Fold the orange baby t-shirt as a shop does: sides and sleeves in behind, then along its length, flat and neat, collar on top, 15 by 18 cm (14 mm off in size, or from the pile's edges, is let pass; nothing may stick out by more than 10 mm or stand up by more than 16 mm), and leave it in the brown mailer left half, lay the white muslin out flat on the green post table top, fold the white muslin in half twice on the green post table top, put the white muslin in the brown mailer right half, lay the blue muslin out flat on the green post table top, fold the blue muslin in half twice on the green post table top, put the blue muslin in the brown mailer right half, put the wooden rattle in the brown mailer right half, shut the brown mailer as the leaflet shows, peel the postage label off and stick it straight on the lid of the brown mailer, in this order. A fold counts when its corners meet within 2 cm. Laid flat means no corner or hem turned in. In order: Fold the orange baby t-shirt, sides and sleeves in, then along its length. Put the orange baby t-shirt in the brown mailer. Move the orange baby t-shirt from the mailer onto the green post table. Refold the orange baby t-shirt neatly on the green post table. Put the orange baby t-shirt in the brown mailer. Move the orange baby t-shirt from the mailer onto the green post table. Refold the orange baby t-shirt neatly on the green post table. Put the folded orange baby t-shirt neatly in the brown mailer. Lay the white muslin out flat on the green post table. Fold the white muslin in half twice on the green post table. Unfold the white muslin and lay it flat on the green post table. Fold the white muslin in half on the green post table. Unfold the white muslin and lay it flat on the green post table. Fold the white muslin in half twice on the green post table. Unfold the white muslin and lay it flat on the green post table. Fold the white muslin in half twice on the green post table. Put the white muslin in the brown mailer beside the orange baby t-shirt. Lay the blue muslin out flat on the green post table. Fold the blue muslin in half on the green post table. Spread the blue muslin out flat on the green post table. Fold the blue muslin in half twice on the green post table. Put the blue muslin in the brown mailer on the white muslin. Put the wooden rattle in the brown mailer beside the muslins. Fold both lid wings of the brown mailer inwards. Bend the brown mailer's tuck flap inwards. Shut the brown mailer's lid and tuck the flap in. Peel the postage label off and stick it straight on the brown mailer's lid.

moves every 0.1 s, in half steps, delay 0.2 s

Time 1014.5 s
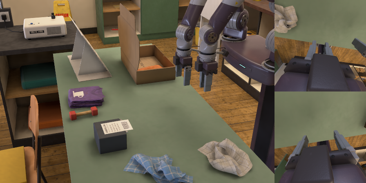C528 R557676600500600500473500596090e591563624 L574662552501600500473501596029e619552558

B497561500
B497557500
B497552500
B498547500
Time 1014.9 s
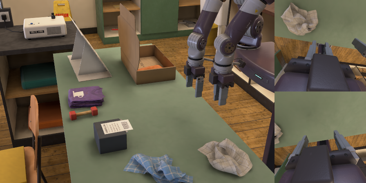C528 R566676573500600501473499596090e599563598 L583662525501600500473500596029e627552532

B498542500
B498536499
B499529499
B499523500
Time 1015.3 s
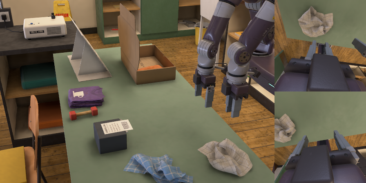C528 R572676554500600501473499596090e605563580 L589662506501600500473500596029e633552514

B499516500
B499508500
hold
hold
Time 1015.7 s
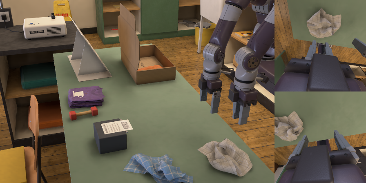C528 R575676545500600501474499596090e607563573 L592662497501600500473500596029e635552507

hold
hold
hold
R501500496500494500500 L502498498500504500500
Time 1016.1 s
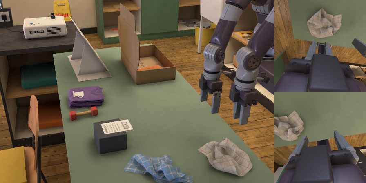C528 R575676546500600500474500596090e607563573 L592662498501600500473501596029e635552507

R499502494500486500495 L501498496500508500500
R496502491500480500500 L501498494500512500500
R495504487500476500497 L500498492500516500503
R495504483500472500500 L502498489500520500500
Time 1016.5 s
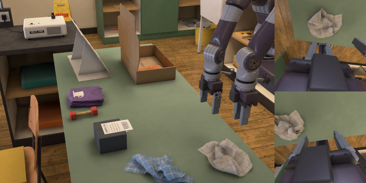C528 R574676544500600501467499594085e607564571 L592662497501600500477500597029e635552507

R495504483498468500496 L502500487500520500500
R494504481498468500500 L502500487500520500500
R494504481500468500496 L502498489500522500500
R494504481500468500500 L502498489500522500500
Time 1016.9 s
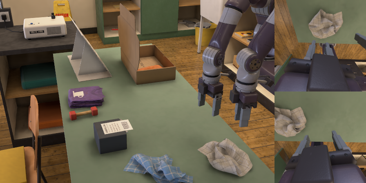C528 R573677540500600500446500584078e605567569 L592662494501600500492500600032e635553505

R495504483498468500497 L502498487500520500500
R495504483498466500500 L500498488500520502500
R494504481500466500496 L500498488500520502500
R494506481500468500500 L502498487500520500500
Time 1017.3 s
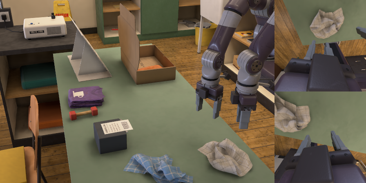C528 R571679536500600500427500568071e604569566 L592662491501600500509500600032e635553504

R494506481498468500497 L502498487500522500503
R495506483498468500500 L500498488498522500500
R495504483500468500496 L500498490498520500500
R495506483500468500500 L502498489500520500500
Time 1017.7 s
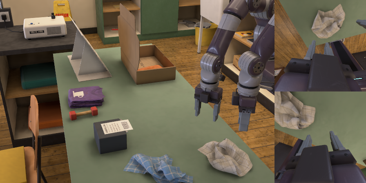C528 R570680531500600500412500547064e603572563 L591662488501600500525500597035e634553502

R495506483498468500496 L502498487500520500500
R495506483498468500500 L501498486500520500500
R495506483500468500497 L502498487500522500500
R497508482500468500500 L500500488502524502500
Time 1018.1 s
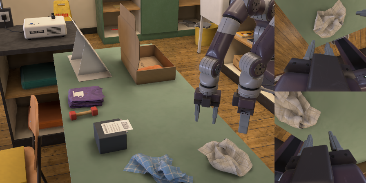C528 R568682527501600500403500523056e602575561 L591662485501600500540500592035e634553501

R497508482500468500500 L498500488503526504503
R495508483500470498500 L498500488505530503500
R494508481500470498495 L500500488505532505500
R494508481498470498500 L500502488505532505500
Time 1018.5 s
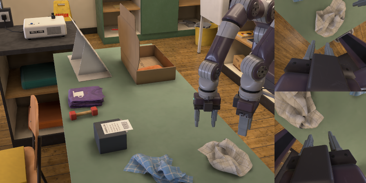C528 R567684523501600501400501499053e601579558 L591662482500600502557499582038e634554499

R496510480498470498497 L498502488505532505500
R496512480500470500500 L497502486507530505500
R494512481500470500497 L497504486507530505500
R495514483500470498500 L497504486505532505500
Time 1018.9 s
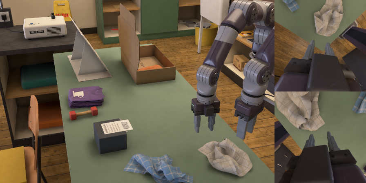C528 R565687518502600501403503475045e600584555 L590663478497600507576498565038e633555495

R497516486500470498500 L498504488505532505500
R498518488500470498500 L500506488505532505500
R499522492500470498496 L499506486505530505503
R499524496498474500500 L499504486505526505500
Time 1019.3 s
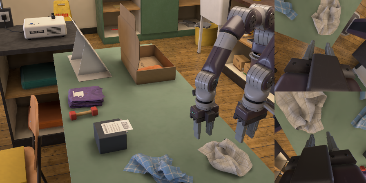C528 R564690514503600503412504453042e598590552 L589664475496599513590498544038e632557491

R500526500498482500500 L500504488505520503500
R500528502500490500500 L502504489507512503500
R500528502 L501502494
R502518502 L500500498502500502500
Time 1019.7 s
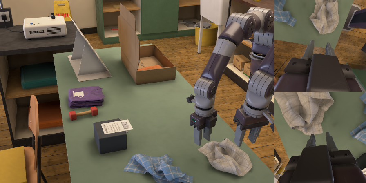C528 R564696513504600503421505438038e597595550 L589666471496598518596499527041e631560487

hold
L502498502
hold
hold
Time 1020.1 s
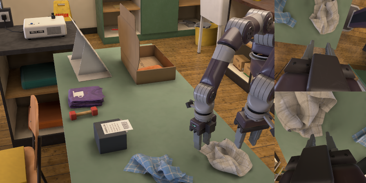C528 R564700512504600504422505438038e597597550 L589666470495598520596499526041e631560486

R500504502
R500510502500502500500
R500512502
R503512504498502500500
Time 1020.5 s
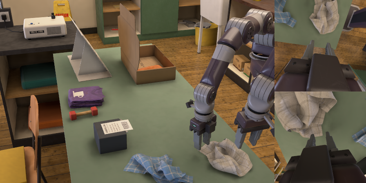C528 R564701512504600504422505438038e597598550 L589666470495598520596499526041e631560486

R503512504498502500500
R503512504500502500500
R500512502500504500500
R500510502
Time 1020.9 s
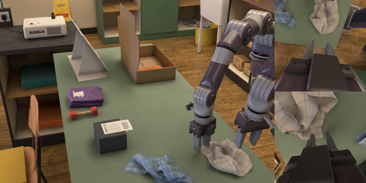C528 R564704513504600503420505440038e596600549 L589666470495598520596499526041e631560486

hold
hold
hold
hold
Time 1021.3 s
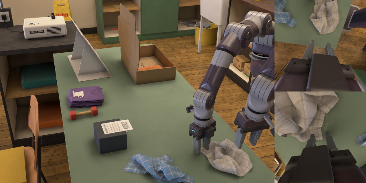C528 R564706513504600503420505441038e596602549 L589666470495598520596499526041e631560486

R500500502
R500502500
R502504500
R502504502
hold
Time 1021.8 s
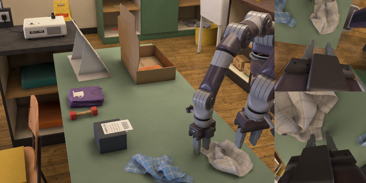C528 R564706513504600503420505441038e596602549 L589666470495598520596499526041e631560486

hold
hold
R502502502500500500495
hold
R505502505502500498496
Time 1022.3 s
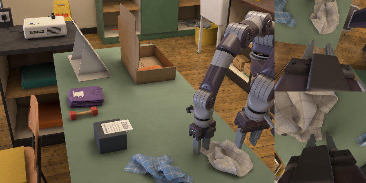C528 R564706513503600503420504441038e596602549 L589666470495598520596499526041e631560486

R507502507
R509502506500500500494
R512502508
R510502508502500500495
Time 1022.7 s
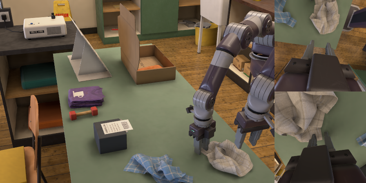C528 R564706513504600503419504441023e596601549 L589667470495598520596499527041e631560486

R510502508
R510502508500500498494
R510504508
R507504507502500500497 L501498504
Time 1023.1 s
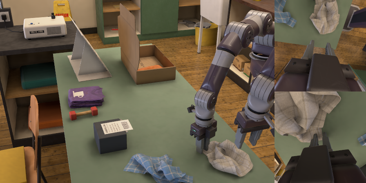C528 R565706513503600503419504441013e597600549 L589666470495598520596499526041e631560486

R508502509
R507502507500500500495
R507504507
R507504507
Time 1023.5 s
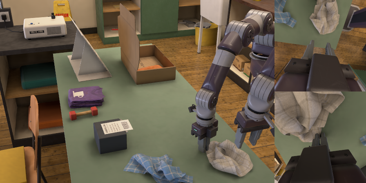C528 R566706514503600503419505441002e597600550 L589666470495598520596499526041e631560487

R507502507
hold
hold
hold
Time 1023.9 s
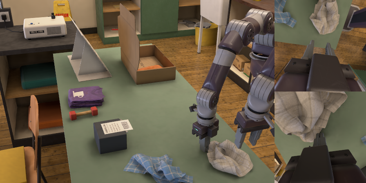C528 R567706515503600503419504441002e597599550 L589666470495598520596499526041e631560487

R503500504
R503490507
R502474510498504502500 L501498504
R500458512497506505500 L499498504
R501448516497508505500 L499498506
R502440520498510502500 L501498506
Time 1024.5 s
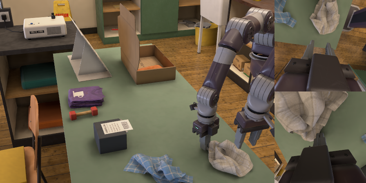C528 R567703516502600502418503443002e598593551 L589667471495598520596499526041e630560487

R499438527500512502500 L501500508502500500504
R498438535500512500500 L500500510
R499438539500512500500 L500502510502500502500
R498440543502512500500 L500502510
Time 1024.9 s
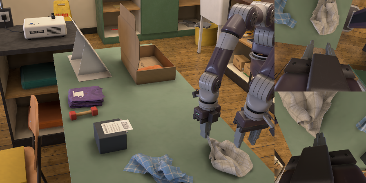C528 R567690521500600500414500449002e601581557 L588667472496598521596499526045e630561487

R496442545502512498500 L500502510502500502505
R496442543502510498500 L500504512
R496442545502510500500 L501504514502498502500
R496444545500510500500 L501504516504500501500
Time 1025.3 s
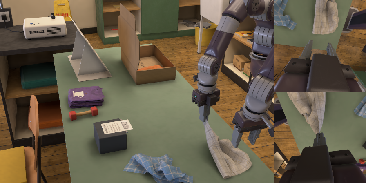C528 R566677530500600500410500457002e603570565 L588668474495597522596499526050e630561487

R496444545500510500500 L499504518506500501505
R497444547502510500500 L498504521506500501500
R495446548502508500500 L498506523505500503500
R495448550502508498500 L499506525505500503500
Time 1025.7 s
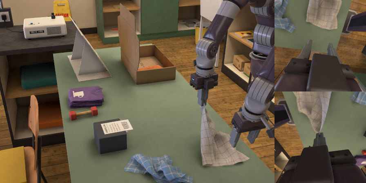C528 R565665539500600500407500464002e607561574 L588669477494596526596499527055e629562487

R497448549502508498500 L499506525507500503504
R496452545500508500500 L500506522506500501500
R498456541500508500500 L499504518504500501500
R498464533502506500500 L499502514504500501500
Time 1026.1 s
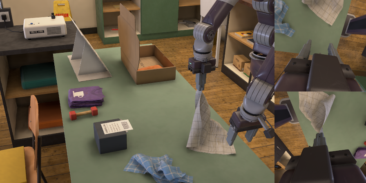C528 R564654550500600500405500470002e611554582 L587671482493595530596499526059e628563488

R499474525502504500500 L500502512
R499486514
hold
R502498502
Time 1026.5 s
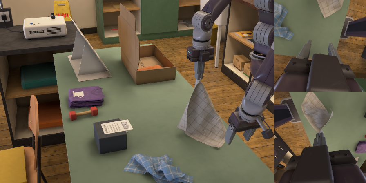C528 R563647556500600500404500474002e613552586 L587672485492594532596499526059e627564488

hold
hold
hold
hold
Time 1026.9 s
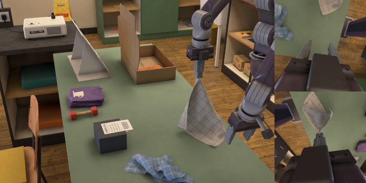C528 R563647556500600500404500474002e613552586 L586672485492594532596499526059e627564488

hold
hold
hold
hold
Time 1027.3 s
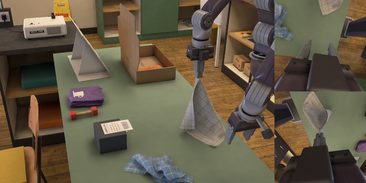C528 R563647556500600500404500474002e613552586 L586672485492594532596499526059e627564488

hold
hold
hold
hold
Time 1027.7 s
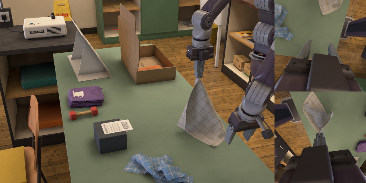C528 R563647556500600500404500474002e613552586 L586672485492594532596499526059e627564488

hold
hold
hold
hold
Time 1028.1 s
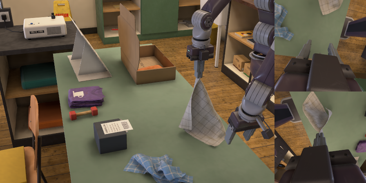C528 R563647556500600500404500474002e613552586 L586672485492594532596499526059e627564488

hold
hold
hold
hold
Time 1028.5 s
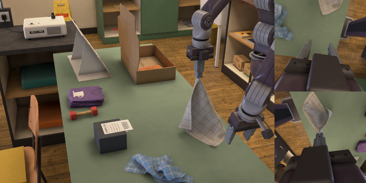C528 R563647556500600500404500474002e613552586 L586672485492594532596499526059e627564488

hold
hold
R502496502
R502488502e498490498 L500488502e500490498
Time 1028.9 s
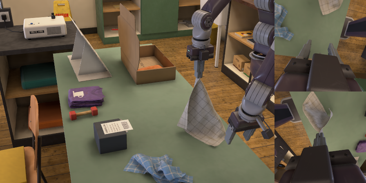C528 R563647556500600500404500474002e613552586 L586672485492594532596499526059e627564488

R502472502e498474498 L500472502e500474498
R500458502e498462498 L502458502e500460498
R502454502e498458500 L502452502e500456500
R502456502e498458498 L502456502e500458498
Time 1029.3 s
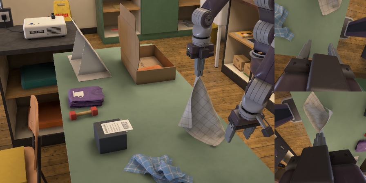C528 R563643556500600500404500473002e613546586 L586668485492594532596499526059e627558488

R502466502e496466499 L502466502e497466496
R500482502e498482498 L500482502
hold
hold
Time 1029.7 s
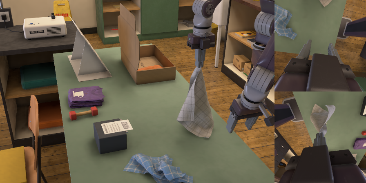C528 R563634556500600500404500473002e613539586 L586659485492594532596499526059e627551488

R502498502
hold
hold
L502498502
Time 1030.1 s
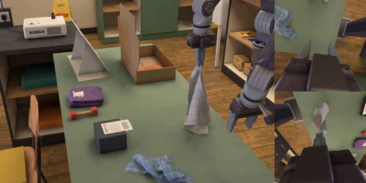C528 R563634556500600500404500474002e613539586 L586660485492594532596499526059e627551488

B500495500
B500483500
B500469500
B500457500
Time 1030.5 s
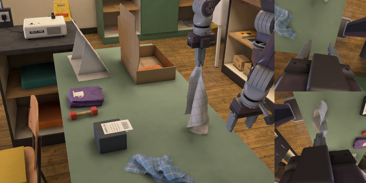C528 R563634557500600501404500474002e612539589 L586660485492594533596499526059e626551491

B499448500
B499443500
B500441500
B500443501
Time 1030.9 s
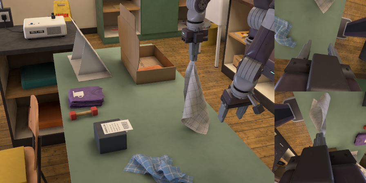C528 R558634578500600500404500474002e607539610 L581659506492594532596499526059e621551513

B499449501
B499458500
B500469500
B500482500
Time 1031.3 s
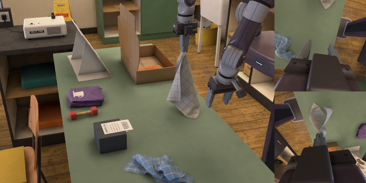C528 R552635601500600500404500473002e602539632 L575659530492594532596499527059e616551534

hold
hold
hold
hold
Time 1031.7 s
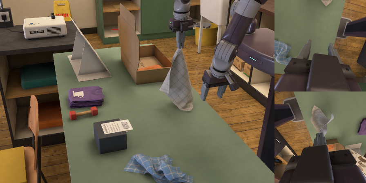C528 R550634607500600500404500473002e600539636 L574659536492594532596499527059e614551538

hold
hold
hold
hold
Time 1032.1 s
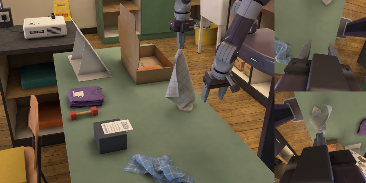C528 R551634607500600500404500473002e600539636 L574659535492594532596499527059e614551538

hold
hold
hold
hold
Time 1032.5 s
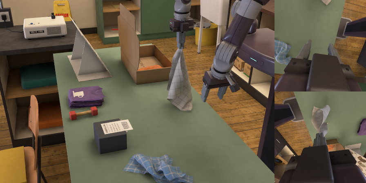C528 R551634607500600500404500473002e600539636 L574660535492594532596499527059e614551538

hold
L498508509502500502500
L495518517507500503500
L493528526511500502500
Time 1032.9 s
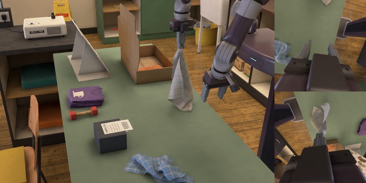C528 R551634607500600500404500473002e600539636 L574660535492594533596499527059e614552538

L490536532513500504500
L487542539515500505500
L485546541517498505500
L483546542518498507500
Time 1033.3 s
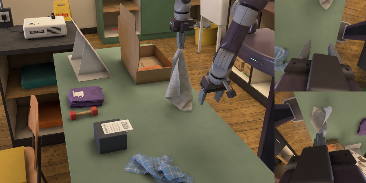C528 R551634607500600500404500473002e600539636 L571667541490591541596498526059e609559537

L484546544518500507500
L486546543518500507500
L485546541518498507500
L487542539515498505500
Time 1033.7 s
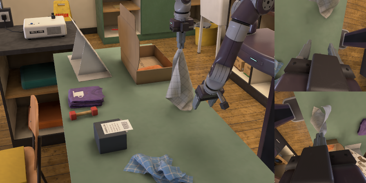C528 R551634607500600500404500473002e600539636 L567678551487584553597498526059e602570535

L488536535513500506500
L491530526511500504500
L492522520509498504500
L496510511
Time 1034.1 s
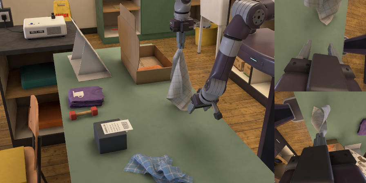C528 R551634607500600500404500473002e600539636 L564687559485577562597498526059e598581535

hold
hold
hold
hold
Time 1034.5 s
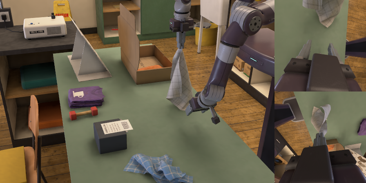C528 R551634607500600500404500473002e600539636 L563690560483575564596499527059e597583535

hold
hold
hold
hold
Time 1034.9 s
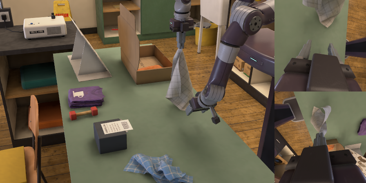C528 R551634607500600500404500473002e600539636 L563690560483575564596499527059e597583535

hold
hold
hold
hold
